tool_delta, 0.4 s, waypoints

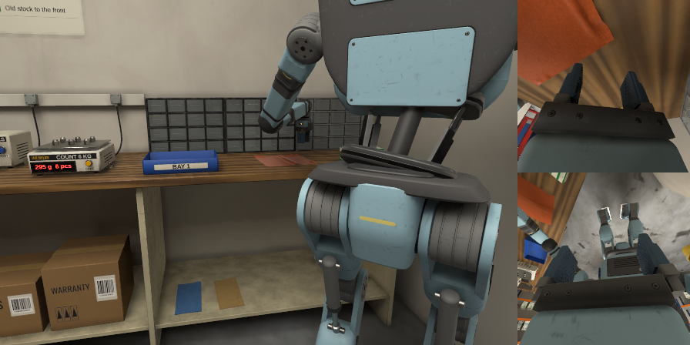R 559 -332 1270, 0 100 0, 83 0 -56, 94. L 232 220 1660, -1 100 -3, 47 3 88, 60. Camera 1162, 0 23 97, 100 0 0

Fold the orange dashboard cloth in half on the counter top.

R499500500 L507505511499500501500
